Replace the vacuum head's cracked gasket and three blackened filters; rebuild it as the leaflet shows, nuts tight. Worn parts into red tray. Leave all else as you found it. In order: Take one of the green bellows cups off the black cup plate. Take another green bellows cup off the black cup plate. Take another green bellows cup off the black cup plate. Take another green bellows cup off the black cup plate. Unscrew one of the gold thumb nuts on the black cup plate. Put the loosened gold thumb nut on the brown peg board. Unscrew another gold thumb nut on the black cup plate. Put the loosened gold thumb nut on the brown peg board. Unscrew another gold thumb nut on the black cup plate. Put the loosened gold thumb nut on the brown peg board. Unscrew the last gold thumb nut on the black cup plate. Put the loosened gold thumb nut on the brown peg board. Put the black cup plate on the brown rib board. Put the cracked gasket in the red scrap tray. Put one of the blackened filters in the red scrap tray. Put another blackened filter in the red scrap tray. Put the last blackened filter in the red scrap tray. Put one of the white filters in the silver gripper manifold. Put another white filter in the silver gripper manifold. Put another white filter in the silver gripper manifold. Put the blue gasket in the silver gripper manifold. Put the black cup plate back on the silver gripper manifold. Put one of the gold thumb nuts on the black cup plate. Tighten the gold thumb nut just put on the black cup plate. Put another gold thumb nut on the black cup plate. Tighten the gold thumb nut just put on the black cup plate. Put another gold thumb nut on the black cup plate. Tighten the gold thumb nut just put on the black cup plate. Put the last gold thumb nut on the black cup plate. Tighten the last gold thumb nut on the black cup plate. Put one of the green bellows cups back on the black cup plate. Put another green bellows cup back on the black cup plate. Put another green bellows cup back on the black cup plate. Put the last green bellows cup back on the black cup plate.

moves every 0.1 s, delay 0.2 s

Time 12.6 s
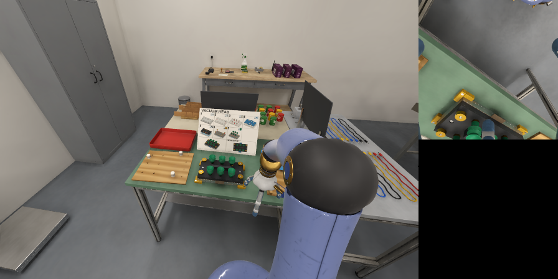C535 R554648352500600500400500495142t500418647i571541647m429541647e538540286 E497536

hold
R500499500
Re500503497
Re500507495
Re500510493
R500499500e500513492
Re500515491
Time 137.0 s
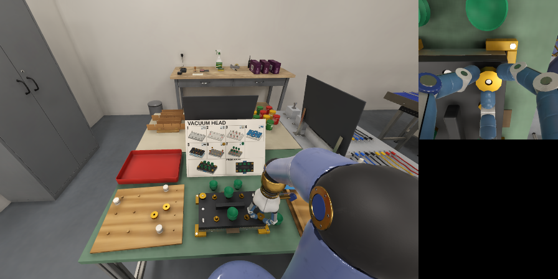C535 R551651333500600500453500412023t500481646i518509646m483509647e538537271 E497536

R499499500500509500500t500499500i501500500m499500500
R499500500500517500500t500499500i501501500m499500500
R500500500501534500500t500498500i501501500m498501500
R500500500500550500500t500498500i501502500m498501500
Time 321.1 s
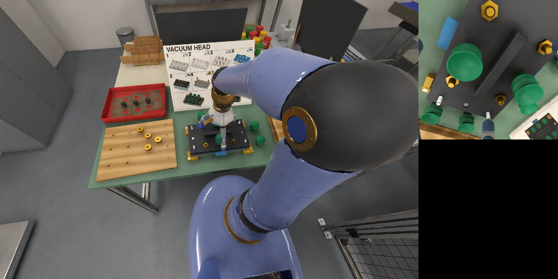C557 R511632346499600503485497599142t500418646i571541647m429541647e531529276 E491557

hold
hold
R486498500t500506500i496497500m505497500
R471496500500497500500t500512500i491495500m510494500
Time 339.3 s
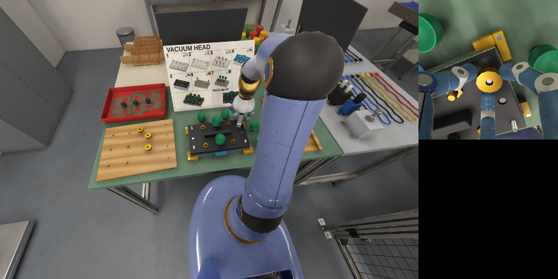C557 R536644368500600500584500446031t500476646i520511647m480512646e533535301 E491557

R500500500500441499500t500499500i502501500
R501500500500441500500
R501500500499441500500i502502500m499501500
R500500500499441500500i501501500
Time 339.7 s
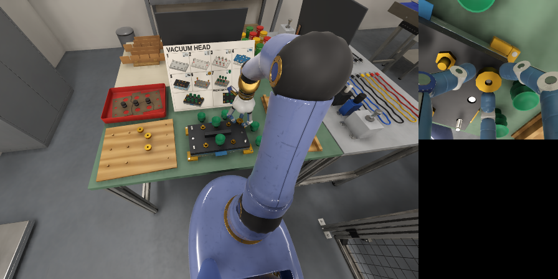C557 R536644368501600500595499531033t500475646i521511646m479512646e536535300 E491557

R500500500500441500500
R501500500500442500500e510500499
R501500500500442500500
R500500500500442500500
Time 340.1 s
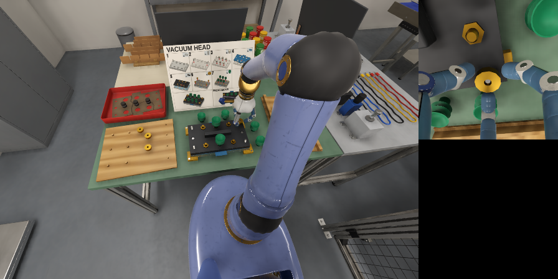C557 R536644368500600500536500593035t500474647i523513646m478513646e539535300 E491557

R500500500500441499500
R500500500500441499500
R500500500499442500500
R500500500499442500500
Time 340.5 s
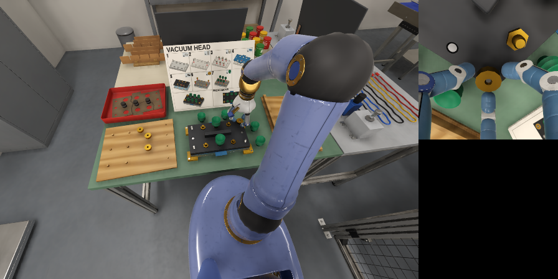C557 R536644368500600501450499587035t500474647i523513646m478513646e542536300 E491557

R501500500500441499500
R501500500500442499500e512502500
R500500500500442500500
R500500500499441500500
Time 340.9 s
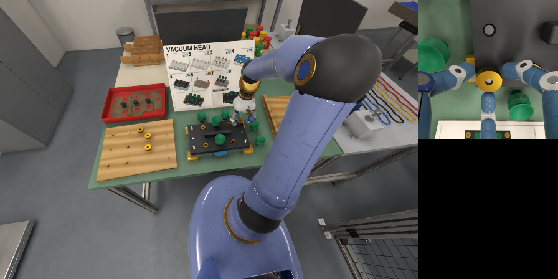C557 R536644368500600500401500517035t500474647i523513646m478513646e546536301 E491557

R500500500500441500500
R500500500500441500500
R501500500500442499500
R500500500500441499500
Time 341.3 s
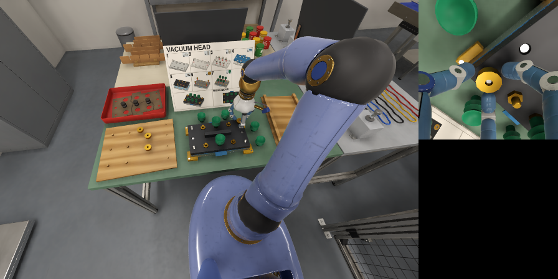C557 R536644368499600500425500434035t500474647i523513646m478513646e552538301 E491557

R500500500500442500500e519506502
R500500500499446500500e527510503
R501500500500466500500
R500500500500488500500
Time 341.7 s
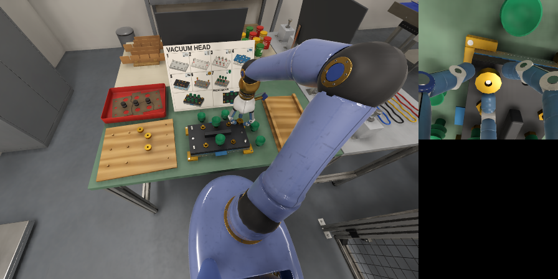C557 R536644368500600500502500400035t500474647i523513646m478513646e560541302 E491557

hold
hold
Rt500503500i498499500m501499500
Rt500505500i496498500m503498500
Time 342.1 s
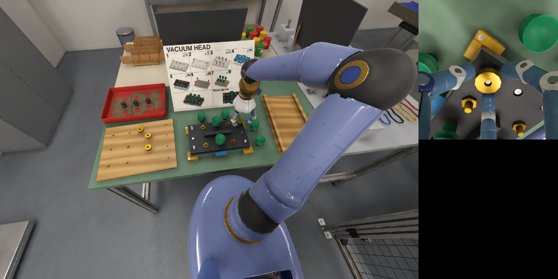C557 R536644368500600500523500403035t500474647i523513646m478513646e561541302 E491557

hold
Rt500505500i496498500m503498500
Rt500505500i496498500m503498500
Rt500501500i496498500m499500500
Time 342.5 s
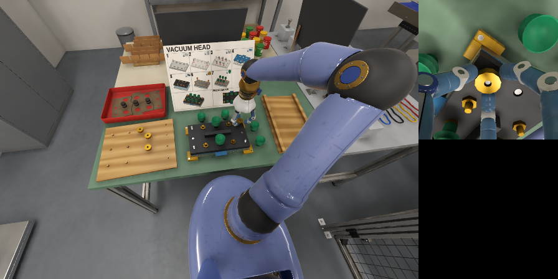C557 R536644368500600500522500403028t500479647i519511646m480512646e561541302 E491557

Rt500501500i499500500m501500500
Rt500506497i494496497m507496497
Rt500511495i489493494m513492494
hold
R501500500500504500500m510493495e505502500
R501499500500523500500m510493495e504501500
R500499500500544500500i489494495
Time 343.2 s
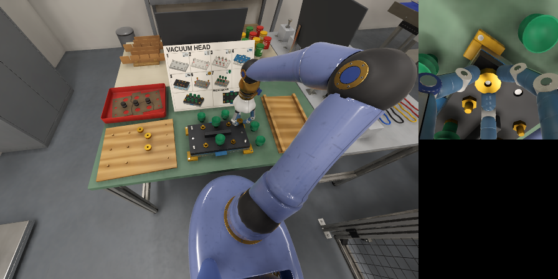C557 R536644368500600500522500402024t500481646i517510646m482511646e562542302 E491557

R500500500501554500500t500511495i488493494m512492494
R500499500501557500500t500512495i486492493m514490493
R500499500500556501500t500513494i485491492m514489492
R500499501500557501500
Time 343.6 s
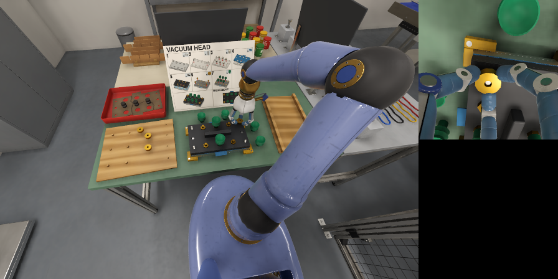C557 R536645368500600500458500409023t500481646i516510646m482512646e557539301 E491557

R500499501500556500500
R500499501500556500500
R500499501501556500500
R500499501501556500500
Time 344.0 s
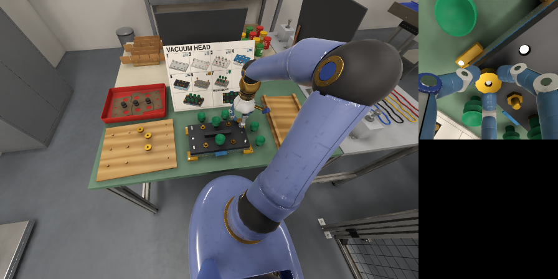C557 R536645368499600500404499472023t500482646i517510646m482512646e550537301 E491557

R500499501500555500500
R501499501500556500500
R501499501500557500500
R501499501500556500500m512488493
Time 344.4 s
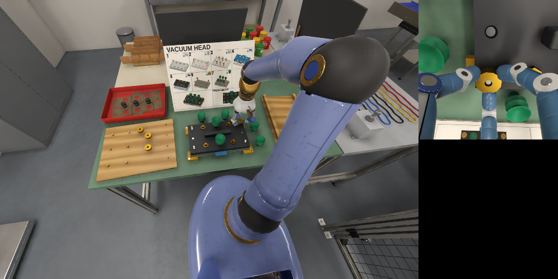C557 R536645368500600500415500553023t500482646i517510646m483512646e545536301 E491557

R501499501501556500500
R501499501501556500500
R501499501500556500500
R502499501500556500500
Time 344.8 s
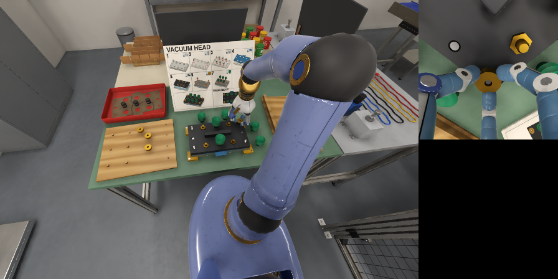C557 R536645368500600500483500599023t500481646i517509646m483511646e541536301 E491557

R501499501501557500500
R501499500501555500500
R501499500500555500500
R501499500500556500500
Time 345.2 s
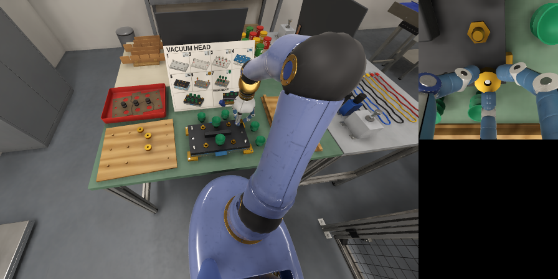C557 R536645368500600500563500578023t500481646i517509646m483510646e538535301 E491557

R501499500500556500500
R501499499500556500500
R501499499500555500500
R500499499500556500500e497500499
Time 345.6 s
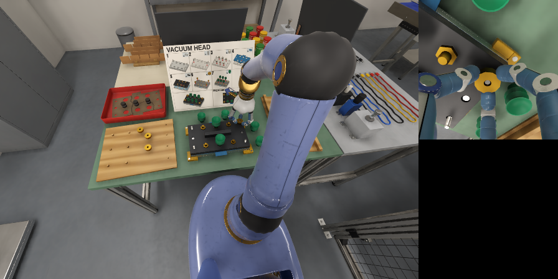C557 R536645368500600499600500505023t500481646i516509646m482510646e535536301 E491557

R500499500500556500500
R500499500500556500500
R500499500500556500500
R500499500500553500500
